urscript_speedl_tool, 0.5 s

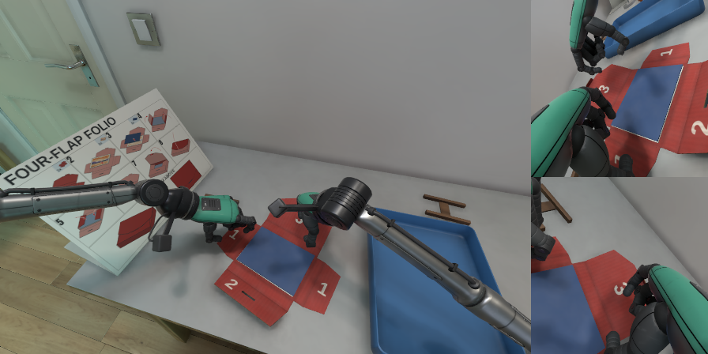R 86 480 316, -5 100 -8, -9 8 99, 33, tips 15 14 109, 15 80 110, 6 44 74, -10 40 66, -21 39 60. L -80 497 307, 17 99 2, -96 17 -22, 33, tips 15 -14 109, 15 -80 110, 6 -43 74, -10 -40 66, -21 -39 59. Base. Head 4 38. Camera 1317, -1 70 72, 100 1 0

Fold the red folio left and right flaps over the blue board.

speedl(in_tool([-0.028, -0.099, 0.024, -0.18, -0.01, -0.70]), a=5) # right
rq_move(166) # right
set_thumb([0.000, 0.000, 0.000]) # right
set_index([0.000, 0.000, 0.000]) # right
set_middle([0.000, 0.000, 0.000]) # right
set_ring([0.000, 0.000, 0.000]) # right
set_little([0.000, 0.000, 0.000]) # right
speedl(in_tool([-0.092, 0.017, 0.064, 0.01, 0.07, 0.37]), a=5) # left
rq_move(168) # left
set_thumb([0.000, 0.000, 0.000]) # left
set_index([0.000, 0.000, 0.000]) # left
set_middle([0.000, 0.000, 0.000]) # left
set_ring([0.000, 0.000, 0.000]) # left
set_little([0.000, 0.000, 0.000]) # left
set_base([0.000, 0.000, 0.000])
set_head([0.00, 0.00])
